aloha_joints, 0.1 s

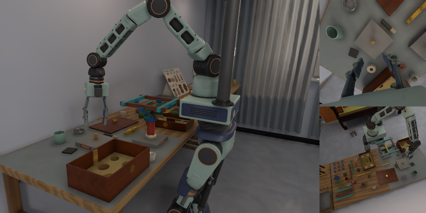R joints -57 44 -31 100 34 42 45, 461 302 936, 4 5 -100, -58 -81 -7, 70. Torso joints 428. Base. Camera -245 1054 1273, 43 -87 -25, -89 -45 3
[-0.999, 0.762, -0.537, 1.745, 0.589, 0.731, 0.777, 0.51, 0.428, 0.000, 0.000, 0.000]

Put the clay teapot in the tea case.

[-0.914, 0.769, -0.559, 1.749, 0.607, 0.738, 0.785, 0.54, 0.428, 0.000, 0.000, 0.000]
